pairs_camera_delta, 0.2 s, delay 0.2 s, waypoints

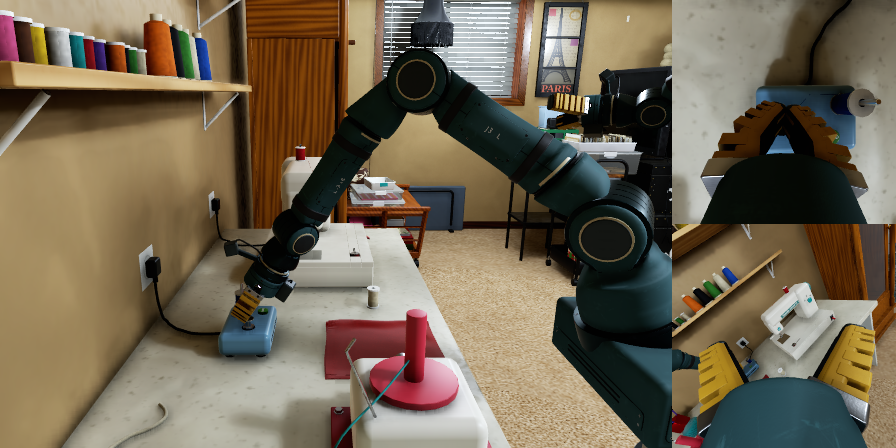R 493 -253 1134, -84 -7 53, 52 17 84, 87. L -180 169 970, -54 79 29, 14 -25 96, 0. Camera 1296, 0 -97 -25

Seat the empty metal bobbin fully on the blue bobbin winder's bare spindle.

R: position x=+0 y=+0 z=+0 grip=+1 | L: position x=+0 y=-3 z=-1 grip=+35
